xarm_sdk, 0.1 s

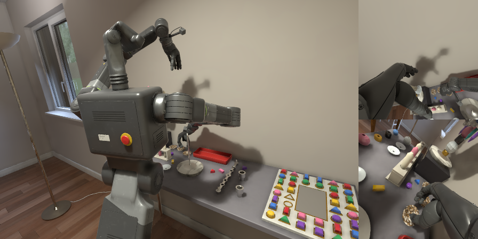R 485 -48 67, -1 0 -100, 29 96 0, 33, tips 15 23 125, 23 70 126, 7 71 125, -10 40 66, -21 39 60. L 420 -65 591, 0 0 -100, -100 0 0, 96, tips 15 12 123, 21 -106 124, 4 -106 125, -13 -107 122, -28 -104 102. Base. Camera -577 -461 608, 89 36 -29, 35 -93 -9
right.set_servo_cartesian([485.0, -48.4, 66.7, -179.8, -0.2, 162.9])
right.set_gripper_position(288)
right.move_thumb(14.7, 23.0, 124.6)
right.move_index(23.4, 70.1, 125.7)
right.move_middle(6.6, 70.8, 125.2)
right.move_ring(-9.8, 40.3, 65.8)
right.move_little(-21.4, 39.2, 59.6)
left.set_servo_cartesian([420.4, -65.4, 591.3, 179.9, 0.1, -89.9])
left.set_gripper_position(850)
left.move_thumb(15.1, 12.0, 123.1)
left.move_index(21.1, -105.7, 124.2)
left.move_middle(4.0, -106.2, 125.3)
left.move_ring(-12.5, -106.9, 121.6)
left.move_little(-28.1, -104.4, 102.2)
base.move(0.0, 0.0, 0.0)

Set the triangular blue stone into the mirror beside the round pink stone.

right.set_servo_cartesian([500.0, 7.7, 62.5, -180.3, -0.2, 160.9])
right.move_thumb(14.8, 22.9, 124.6)
right.move_index(23.4, 70.2, 125.7)
right.move_middle(6.6, 70.9, 125.1)
right.move_ring(-9.9, 40.0, 66.1)
right.move_little(-21.4, 39.5, 59.6)
left.set_servo_cartesian([420.5, -65.3, 590.9, 179.9, 0.1, -89.9])
base.move(0.2, 0.1, 0.0)
